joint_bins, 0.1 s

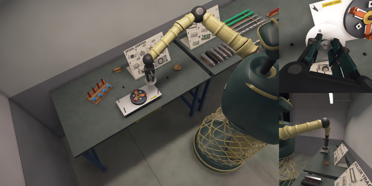R joints 113 14 59 90 -66 -68 -55, 768 71 1026, -1 -1 -100, 86 51 -1, 27. Torso joints 702. Base. Camera 266 916 2289, 34 -44 -83, -88 -47 -11

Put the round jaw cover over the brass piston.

126 119 130 117 131 126 131 0 127 128 128 128
